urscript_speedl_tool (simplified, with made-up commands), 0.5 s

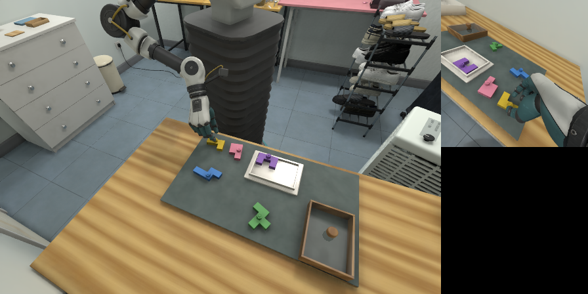R -40 506 499, 34 94 -6, -18 0 -98, 13, tips 16 28 124, 15 67 125, 6 44 75, -10 40 66, -21 39 60. Base. Camera 569, -3 76 65, 100 4 0

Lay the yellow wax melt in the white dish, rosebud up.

speedl(in_tool([-0.011, 0.000, 0.034, -0.01, 0.00, 0.02]), a=5)
rq_move(221)
set_thumb([0.000, 0.000, 0.000])
set_index([0.000, 0.000, 0.000])
set_middle([0.000, 0.000, 0.000])
set_ring([0.000, 0.000, 0.000])
set_little([0.000, 0.000, 0.000])
set_base([0.000, 0.000, 0.000])
